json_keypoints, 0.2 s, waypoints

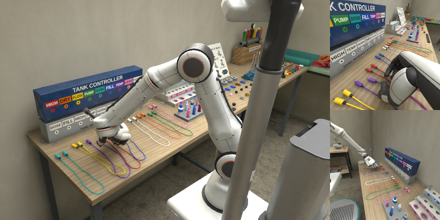R 625 181 36, 49 14 -86, 27 -96 0, 5, tips 25 47 154, 25 86 156, 9 62 105, -14 57 94, -30 56 85. Base. Camera -294 652 746, 66 -60 -46, -65 -76 6
{"arm": {"points": [566.2, 163.8, 139.2, 621.5, 192.8, 35.9, 628.4, 168.3, 35.8], "thumb": [24.9, 47.3, 154.1], "index": [25.4, 86.0, 156.1], "middle": [8.8, 61.9, 105.4], "ring": [-13.8, 56.9, 94.0], "little": [-30.2, 55.5, 84.7]}, "base": [0.0, 0.0, 0.000]}

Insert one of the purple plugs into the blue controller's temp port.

{"arm": {"points": [570.0, 163.9, 132.0, 625.4, 192.9, 28.8, 632.2, 168.6, 28.7], "thumb": [24.8, 47.0, 154.2], "index": [25.2, 86.3, 156.2], "middle": [8.7, 61.9, 105.5], "ring": [-13.8, 56.9, 94.1], "little": [-30.1, 55.6, 84.5]}, "base": [0.2, 0.2, 0.000]}
